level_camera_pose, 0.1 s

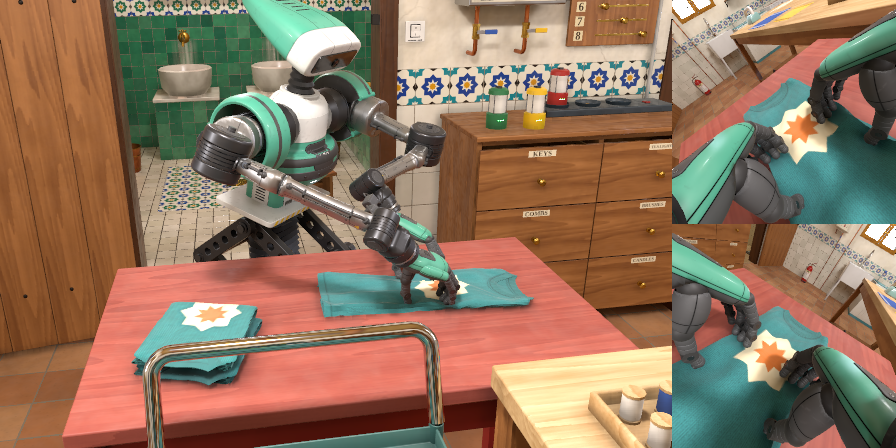R 172 624 1196, 0 98 21, 96 -6 28, 56, tips 15 11 124, 21 83 126, 4 82 125, -12 83 122, -28 86 109. L 165 625 1303, 2 98 -22, -99 5 16, 56, tips 15 -11 124, 21 -83 125, 4 -83 125, -13 -83 122, -28 -85 110. Base. Camera 644, -1 36 93, 100 1 0
R543656549500598521596494528056t500500500i500500500m500500500r500500500l500500500 L541656576502598478401505516056t500500500i500500500m500500500r500500500l500500500 B500500500

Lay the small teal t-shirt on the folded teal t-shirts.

R543656549500598521596494528057i500499500r500499500l500499500 L541657576502598478401505516058t500501500r501499499
